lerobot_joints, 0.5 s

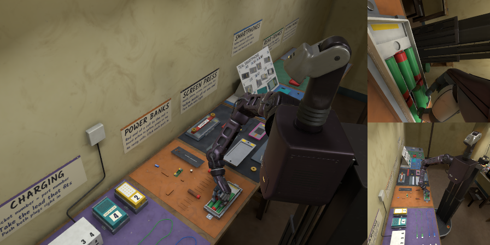R joints 22 61 -84 88 -54 44 2, 221 -192 864, 31 52 -80, -86 52 0, 15, tips 12 19 104, 13 56 105, 6 38 53, -9 35 47, -18 35 43. Torso joints 882. Base. Camera 276 568 1885, 10 -78 -62, -99 -15 2
{"j1.pos": 21.7, "j2.pos": 60.6, "j3.pos": -83.7, "j4.pos": 88.3, "j5.pos": -54.3, "j6.pos": 44.2, "j7.pos": 1.8, "grip.pos": 19, "thumb_x.pos": 12.4, "thumb_y.pos": 19.4, "thumb_z.pos": 103.8, "index_x.pos": 12.8, "index_y.pos": 56.2, "index_z.pos": 104.8, "middle_x.pos": 5.6, "middle_y.pos": 37.6, "middle_z.pos": 52.9, "ring_x.pos": -8.7, "ring_y.pos": 35.1, "ring_z.pos": 47.4, "little_x.pos": -18.1, "little_y.pos": 34.7, "little_z.pos": 42.9, "t1.pos": 881.6, "forward.pos": 0.0, "left.pos": 0.0, "turn_left.pos": 0.0}

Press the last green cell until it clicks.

{"j1.pos": 10.5, "j2.pos": 66.5, "j3.pos": -78.5, "j4.pos": 100.1, "j5.pos": -42.1, "j6.pos": 19.9, "j7.pos": 9.3, "grip.pos": 17, "thumb_x.pos": 13.4, "thumb_y.pos": 20.4, "thumb_z.pos": 104.8, "index_x.pos": 12.8, "index_y.pos": 57.2, "index_z.pos": 105.8, "middle_x.pos": 5.6, "middle_y.pos": 36.6, "middle_z.pos": 59.0, "ring_x.pos": -8.7, "ring_y.pos": 33.9, "ring_z.pos": 53.8, "little_x.pos": -18.1, "little_y.pos": 32.7, "little_z.pos": 48.2, "t1.pos": 881.6, "forward.pos": 0.0, "left.pos": 0.0, "turn_left.pos": 0.0}
